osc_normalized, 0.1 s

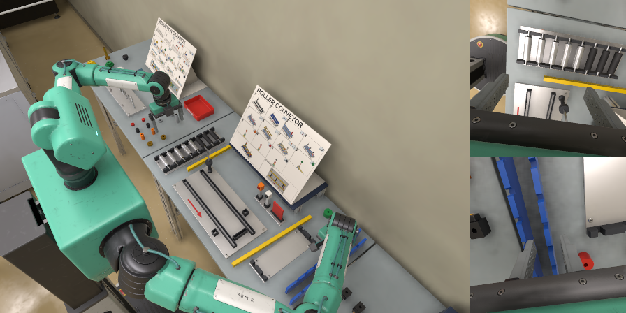R 625 -418 79, -1 0 -100, 1 100 0, 36. L 442 358 239, 1 0 -100, 100 -2 1, 110. Base. Camera 79 -618 1217, 37 52 -77, 80 -60 -1

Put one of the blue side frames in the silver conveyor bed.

[-0.001, 0.002, -0.057, 0.000, 0.000, 0.000, 0.35, 0.000, 0.000, 0.000, 0.000, 0.000, 0.000, -1.00, 0.000, 0.000, 0.000]
